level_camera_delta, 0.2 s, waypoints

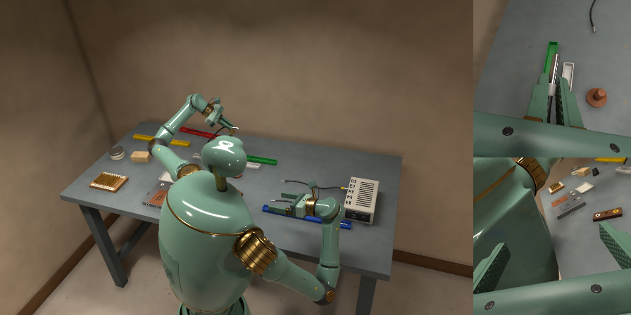R 64 996 1082, -88 13 46, 48 25 84, 110. L -125 966 1624, 74 66 -12, -37 26 -89, 10. Base. Camera 1196, -6 58 81, 100 10 0

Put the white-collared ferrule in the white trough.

R500500500 L525531484496499501490 B500500500
